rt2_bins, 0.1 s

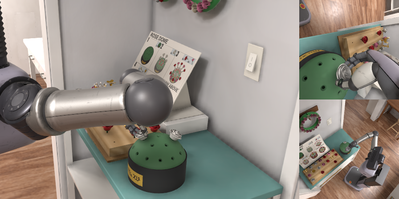R 406 -130 997, 37 -32 -87, 7 94 -32, 36, tips 13 13 105, 19 61 106, 5 61 105, -8 36 47. Base. Camera -210 -841 1503, 62 68 -39, 75 -67 3

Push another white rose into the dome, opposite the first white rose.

0 128 128 128 128 128 128 136 128 126 128 128 129 128 128 129 128 128 128 128 128 128 128
